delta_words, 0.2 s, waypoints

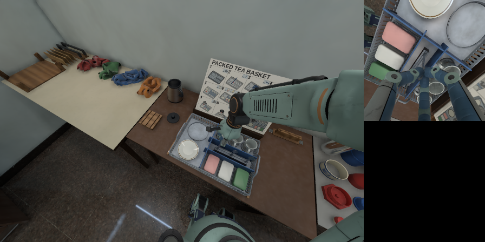R 198 543 235, 0 100 -4, 41 3 91, 0, tips 0 -10 146, 6 3 146, -6 3 145. Base. Head 28 58. Camera 698, 0 85 53, 100 0 0

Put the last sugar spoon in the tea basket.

R right 1 down 6 tipaway 0 open 6t500518489i485485488m511487491 B500500500
